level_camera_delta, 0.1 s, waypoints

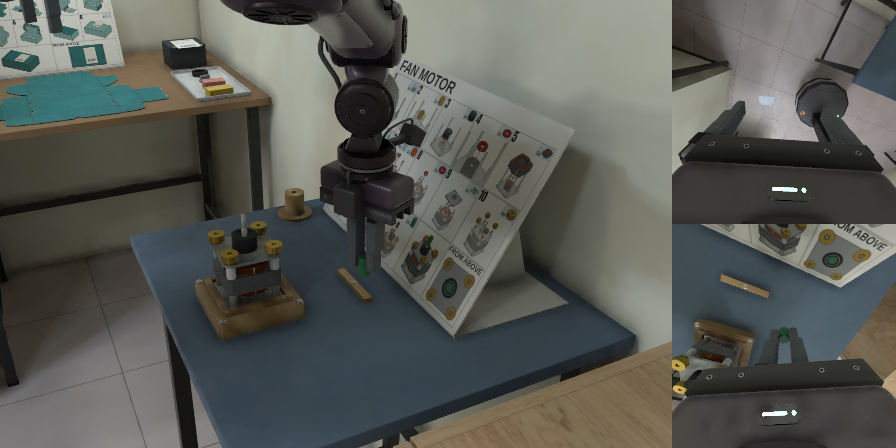R 38 444 769, 1 100 1, 77 0 -63, 15. L -515 236 1242, 0 100 0, 66 0 -76, 110. Base. Camera 546, 0 46 89, 100 0 0

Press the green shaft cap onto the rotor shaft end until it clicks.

R440464516500505501485 L500500500500500500500 B500500500
